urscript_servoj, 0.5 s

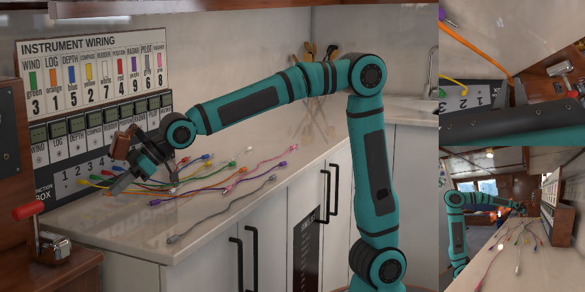R joints -44 2 104 -5 23 4, 658 539 72, 56 52 -64, -68 73 0, 12. Camera -210 1647 541, 44 -86 -25, -89 -45 -2
servoj([-0.7719, 0.0295, 1.8105, -0.0840, 0.4040, 0.0781])
rq_move(227)

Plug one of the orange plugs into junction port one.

servoj([-0.8188, 0.1073, 1.7041, -0.7230, 0.6199, 0.9466])
rq_move(254)
